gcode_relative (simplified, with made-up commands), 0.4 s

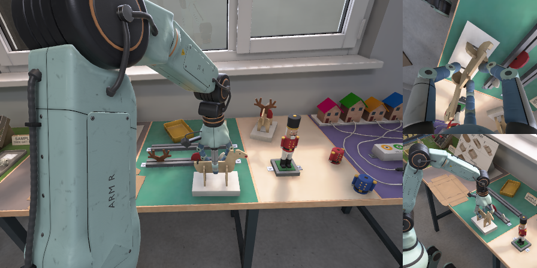R 378 -216 93, 0 -2 -100, 99 -15 0, 38, tips 0 -28 147, 23 14 146, -22 14 146. Base. Camera -144 -137 537, 84 -6 -53, -11 -99 -5

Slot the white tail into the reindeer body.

G91 G1 X10.3 Y-4.8 Z34.0 A-2.5 B0.0 C0.0 S40.7
M100 (index) -0.2 -1.5 0.3
